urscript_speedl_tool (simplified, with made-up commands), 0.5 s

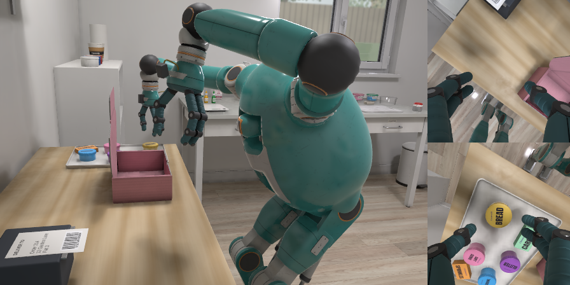R -223 312 1277, -1 100 0, 67 0 -74, 71, tips 0 -44 146, 12 44 147, -12 44 147. L -80 182 729, -21 96 -16, -74 -5 67, 81, tips 0 50 146, 12 -49 147, -12 -49 147. Base. Camera 402, 1 27 96, 100 -4 0

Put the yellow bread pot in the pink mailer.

right: speedl(in_tool([0.008, -0.001, 0.100, -0.01, 0.01, 0.00]), a=5)
right: rq_move(109)
right: set_thumb([0.000, 0.000, 0.000])
right: set_index([0.000, 0.000, 0.000])
right: set_middle([0.000, 0.000, 0.000])
left: speedl(in_tool([0.000, 0.000, 0.000, 0.00, 0.00, 0.00]), a=5)
left: rq_move(91)
left: set_thumb([0.000, 0.000, 0.000])
left: set_index([0.000, 0.000, 0.000])
left: set_middle([0.000, 0.000, 0.000])
set_base([0.000, 0.000, 0.000])
